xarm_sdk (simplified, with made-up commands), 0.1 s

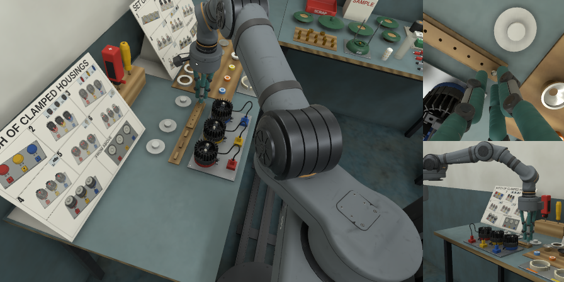R 449 -507 849, 0 0 -100, 97 -26 0, 17. Base. Camera 272 210 1521, 10 -62 -78, -96 -28 10
arm.set_servo_cartesian([448.7, -507.0, 848.5, 179.8, 0.0, 74.9])
arm.set_gripper_position(111)
base.move(0.0, 0.0, 0.0)

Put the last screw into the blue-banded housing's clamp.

arm.set_servo_cartesian([449.4, -507.6, 839.5, 179.8, 0.0, 74.8])
base.move(0.0, -0.1, 0.0)
